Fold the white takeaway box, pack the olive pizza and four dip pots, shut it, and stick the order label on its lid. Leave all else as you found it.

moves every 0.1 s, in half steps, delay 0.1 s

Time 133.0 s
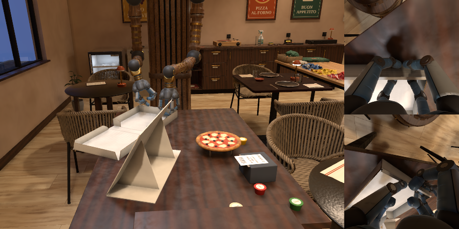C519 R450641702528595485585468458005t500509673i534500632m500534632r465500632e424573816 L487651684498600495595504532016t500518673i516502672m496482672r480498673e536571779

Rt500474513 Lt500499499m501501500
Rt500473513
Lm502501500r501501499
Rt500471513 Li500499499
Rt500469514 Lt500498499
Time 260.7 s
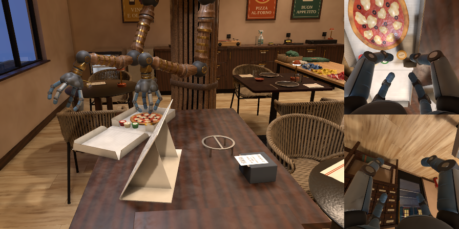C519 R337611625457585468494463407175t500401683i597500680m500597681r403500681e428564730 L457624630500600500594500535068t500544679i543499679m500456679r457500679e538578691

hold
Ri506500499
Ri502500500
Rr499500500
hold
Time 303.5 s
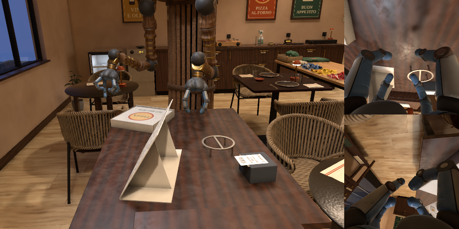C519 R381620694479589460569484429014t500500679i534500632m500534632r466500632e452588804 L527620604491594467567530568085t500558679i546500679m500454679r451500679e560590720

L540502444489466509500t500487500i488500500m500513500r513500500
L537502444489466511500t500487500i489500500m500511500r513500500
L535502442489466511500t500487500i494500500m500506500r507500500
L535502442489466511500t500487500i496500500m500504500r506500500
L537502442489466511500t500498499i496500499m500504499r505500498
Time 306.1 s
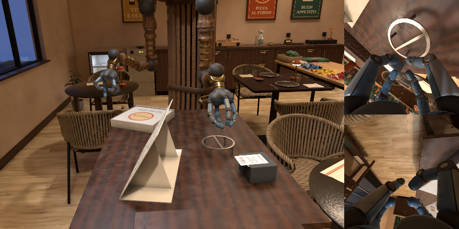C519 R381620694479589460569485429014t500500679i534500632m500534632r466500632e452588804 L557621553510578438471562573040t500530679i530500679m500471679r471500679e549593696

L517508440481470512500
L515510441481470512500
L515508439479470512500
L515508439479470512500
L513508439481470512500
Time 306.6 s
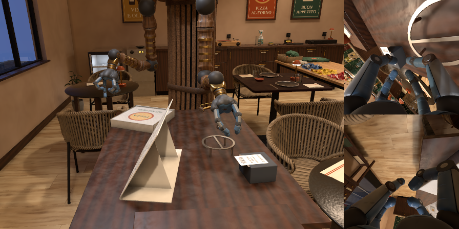C519 R381620694479589460569485429014t500500679i534500632m500534632r466500632e452588804 L562623536520568430446568550040t500530679i530500679m500471679r471500679e547592686

L511508441480470514500
L506506444480470514500
L500504448480472514500
L491502455478472516500
L482502462478474518500
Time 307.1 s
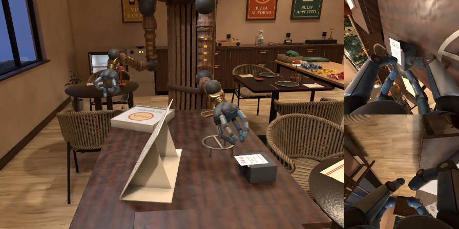C519 R381620694479589460569485429014t500500679i534500632m500534632r466500632e452588804 L564624519532559426427565520040t500530679i530500679m500471679r471500679e543590675

L474500467478476518500
L467500470478476518500
L465500472476476517500
L465500472478476518500
L465498472478476520500
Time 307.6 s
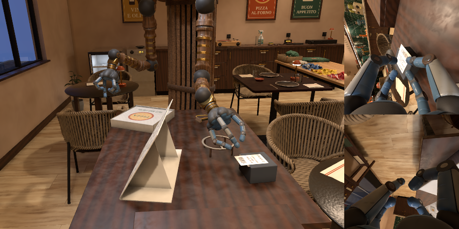C519 R381620694479589460569485429014t500500679i534500632m500534632r466500632e452588804 L557624510541549423416553488040t500530679i530500679m500471679r471500679e538588666

L467498472478476520500
L469500474478478518500
L472498477480480516500
L481498486489488511500
L492500495495494506500
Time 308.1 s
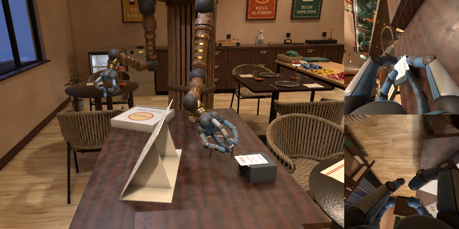C519 R381620694479589460569485429014t500500679i534500632m500534632r466500632e452588804 L548623502550541424414534462040t500530679i530500679m500471679r471500679e532584658

L498500500498498502500
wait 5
L502500502
hold
L502500502
hold
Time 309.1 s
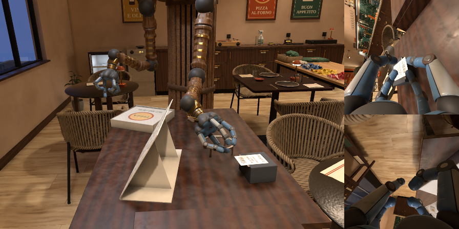C519 R381620694479589460569485429014t500500679i534500632m500534632r466500632e452588804 L548623502550541424414532460040t500530679i530500679m500471679r471500679e531584657

L502500502
L502502502
L504516496499498492500
L507530491500496486500
L509536491500492484500
L511536493500488484500
L514534498502484486500
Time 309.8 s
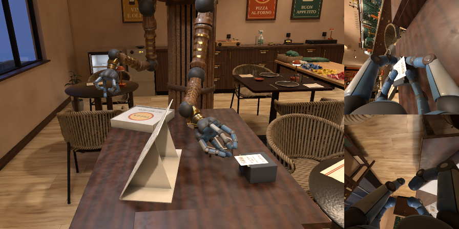C519 R381620694479589460569485429014t500500679i534500632m500534632r466500632e452588804 L550629500558535426420541456040t500530679i530500679m500471679r471500679e529580650

L516530500501482488500
L512518499501488494500
hold
hold
L500500504500500500500
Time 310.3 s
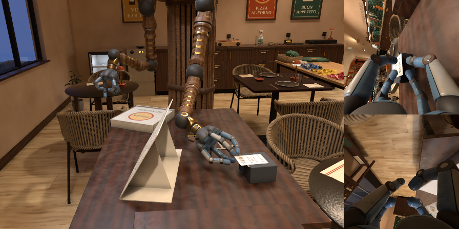C519 R381620694479589460569485429014t500500679i534500632m500534632r466500632e452588804 L553634500567531433427546449040t500530679i530500679m500471679r471500679e527576642

hold
hold
L512504503t500497500i497500500m500503500r503500500
L522506504t500495500i495500500m500505500r505500500
L528508505t500495500i495500500m500506500r505500500
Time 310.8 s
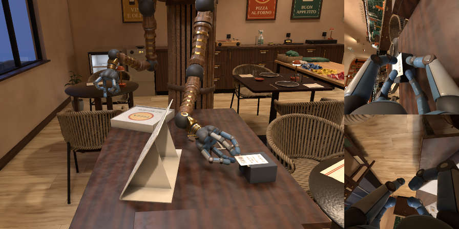C519 R381620694479589460569485429014t500500679i534500632m500534632r466500632e452588804 L555635500567531433428547449037t500529679i529500679m500472679r472500679e528576643

L524506503t500495500i494500500m500506500r506500500
L514504504t500495500i494500500m500506500r506500500
L506502503t500495500i494500500m500506500r506500500
Lt500495500i494500500m500506500r506500500
Lt500495500i494500500m500506500r506500500
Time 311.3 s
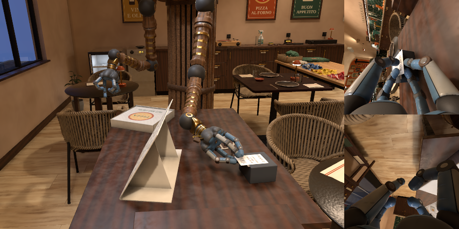C519 R381620694479589460569485429014t500500679i534500632m500534632r466500632e452588804 L558636500567531433428546449021t500521679i520500679m500480680r480500679e529577643

Lt500495499i494500499m500507499r506500499
Lt500494500i494500499m500507499r507500499
Lt500499500i494500500m499507499r506500500
Li495500500m499502499r505500500
Li494500500r506500500
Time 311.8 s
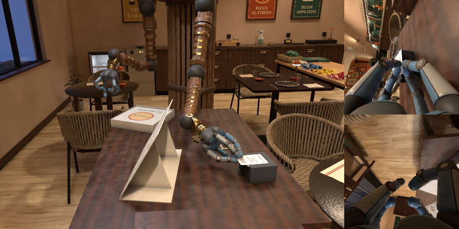C519 R381620694479589460569485429014t500500679i534500632m500534632r466500632e452588804 L558636501567531433428547449011t500516680i512500680m502486681r488500680e529577643

Lt500496498i497500498m498506497r504500498
Lt500493497i492500495m498512495r508500495
Lt500490495i488499492m498517492r513500491
L502500502t500489495i486500491m498518490r516501490
L502490502
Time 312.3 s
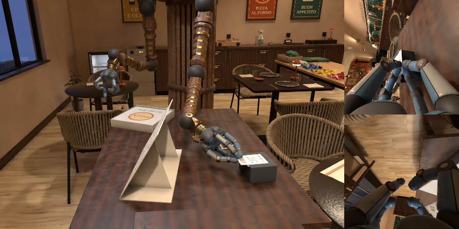C519 R381620694479589460569485429014t500500679i534500632m500534632r466500632e452588804 L558635500567531433428547449008t500515679i510501679m502487680r489499679e529577643

L502474502500500502500
L499448506499502506500t500493495i489499493m499514492r512501492
L495430509499504512500t500494496i490499494m499512493r511501493
L492432513498508516500t500495497i491499495r510500495
L492442515500512516500t500494497i490499494m499513493r511499494
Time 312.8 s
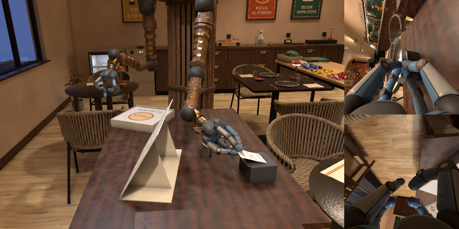C519 R381620694479589460569485429014t500500679i534500632m500534632r466500632e452588804 L557622502562536430422540452006t500514678i510501678m501489679r490500679e531582653

L492456517500518514500t500493496i488499493m499514492r512499493
L492464519498522516500t500491495i487499492m499515491r513499492
L494470521498524516500
L492472519498522514500
L494482513499514508500t500492496
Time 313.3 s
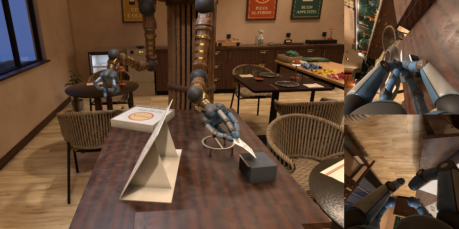C519 R381620694479589460569484429014t500500679i534500632m500534632r466500632e452588804 L554613506543543421410529467005t500514678i510501678m501489679r490500679e536588666

L499492506500506504500
Lt500493497i489499494m499513493r511499494
L502500502500502500500t500495497i491499495m499511494r509499495
hold
Li490499494
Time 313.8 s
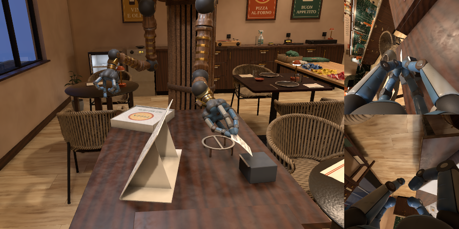C519 R381620694479589460569485429014t500500679i534500632m500534632r466500632e452588804 L553611507538545419408526471005t500514678i510501678m501489679r490500679e537588667

L501502508500502502500i491499495r509498495
L500500540501514506500
L499496578503526512500
L499492597502532516500
L497492596502534516500t500493497i489499494m499513493r511498494
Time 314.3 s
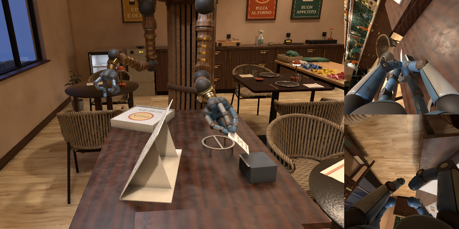C519 R381620694479589460569485429014t500500679i534500632m500534632r466500632e452588804 L552610518524548416403520484006t500514678i510501678m501489679r490500679e545592683

L497494594502536516500t500492496i487499493m499515492r512498493
L498496592502536516500i487499492m499515491r513498492
L492496594502536514500
L485496595503536510500
L475496596503536508500
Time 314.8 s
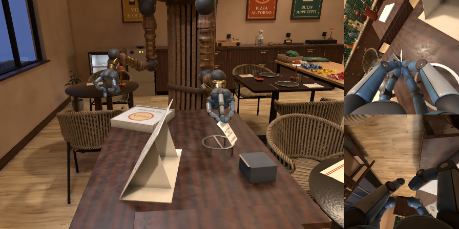C519 R381620694479589460569484429014t500500679i534500632m500534632r466500632e452588804 L549609544489551415402507516005t500514679i510501678m501489679r490500679e555592708

R504502496500498498500 L467500595501536506500
R527506471497490492500 L461502596502538504500
R553508444496482483500 L457502596502538502500
R564510433496478477500 L455502594502538502500
R566510431496478477500 L453502593502538502500i486499491r512498493
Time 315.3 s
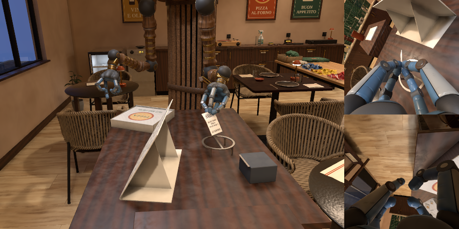C519 R389621686491590457574477436014t500500679i534500632m500534632r466500632e450590797 L537608570461552424412503548005t500514679i510501678m501489679r490500679e564588728

R564510431495478477500 L455502596502540502500
R564508431495476477500 L455502596502540502500
R566508431495476477500 L452502591502538502500
R566510429495476477500 L446506589502538500500
R564510429495478477500 L439506582500538500500
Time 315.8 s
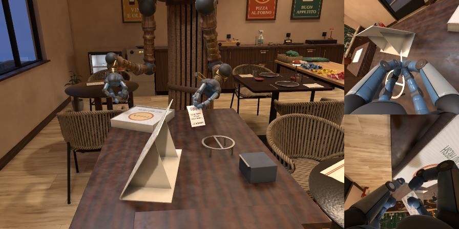C519 R409623666519587454579459454014t500500679i534500632m500534632r466500632e448592781 L523608595437552442433502574005t500513678i510501678m501489679r490500679e574581740

R564510431495478477500 L429508573498536500500
R564510431495476477500 L420510566496536498500
R564510429495476477500 L415512561496534496500t499492496r511497494e526496487
R564510429496478477500 L411510558496534496500
R559510436496480479500 L411510556494534495500
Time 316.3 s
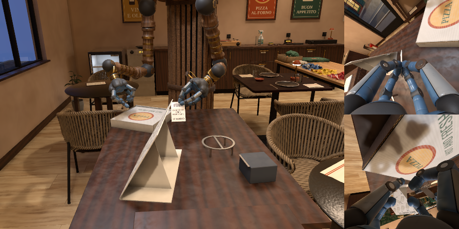C519 R428625647547578458576440474014t500500679i534500632m500534632r466500632e447592761 L502610614424553463461506592005t500513678i510501678m501489679r490500679e581579740

R536506462497488488500 L411510556494534497500
R511502489 L411510556494534497500
R500500502498500500500 L411510558494534495500
L413510559496534496500
L413510557496532496500t499494497m499514492r509497495
